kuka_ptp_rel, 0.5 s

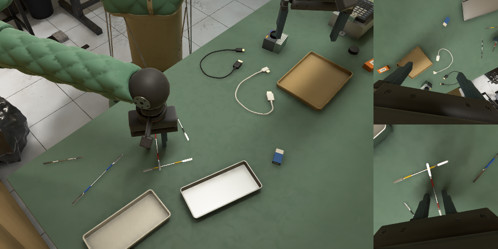R joints 93 13 -95 90 -88 86 -116, 766 149 16, 0 0 -100, 22 -97 0, 30. L joints 144 73 -125 113 110 -100 38, 618 485 270, 0 0 -100, 0 -100 0, 110. Torso joints 491. Camera 1236 263 743, -59 -4 -80, -7 100 0

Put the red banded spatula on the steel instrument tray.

R: PTP_REL {A1 -0.21, A2 -0.06, A3 -0.08, A4 -0.13, A5 -0.17, A6 -0.10, A7 -0.06}
L: PTP_REL {A1 -0.04, A2 -0.02, A3 -0.01, A4 -0.08, A5 0.00, A6 0.01, A7 -0.05}
